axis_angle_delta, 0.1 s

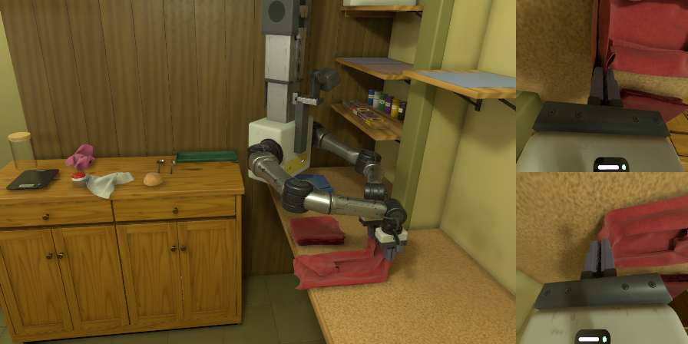R 649 -282 104, 5 4 -100, -72 -69 -6, 4. L 553 -185 103, 11 -3 -99, -74 -67 -7, 3. Base. Camera 930 -1469 891, -54 75 -39, 81 59 2

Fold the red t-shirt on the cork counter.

right position: -0.1 -0.1 0.0; gripper: 0.3
left position: -0.1 -0.1 0.0; gripper: 0.2
base: -1.5 -1.3 0.0
